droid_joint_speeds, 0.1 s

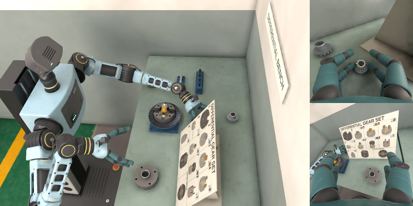R joints 23 63 22 141 -100 84 -44, 435 -248 312, 80 37 -48, 22 -92 -33, 112, tips 19 -66 131, 19 66 131, -19 66 131, -19 -66 131. L joints 51 24 -45 58 -87 33 -141, 729 112 35, 67 -64 -37, -69 -73 0, 34, tips 19 26 131, 19 -24 131, -19 -25 130, -19 25 130. Torso joints 612. Base. Camera 698 -809 1223, -16 64 -75, 99 14 -8

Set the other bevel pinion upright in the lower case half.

[0.00, 0.00, -0.01, -0.01, 0.00, -0.01, 0.00, 0.00, 0.000, 0.000, 0.000, 0.000, 0.000, 0.000, 0.000, 0.000, 0.000, 0.000, 0.000, 0.000, 0.01, -0.01, 0.00, -0.02, 0.01, 0.00, -0.01, 0.74, 0.000, 0.000, 0.000, 0.000, 0.033, -0.008, 0.000, 0.037, -0.007, 0.000, -0.037, -0.007, 0.000, 0.000, 0.000, 0.00]
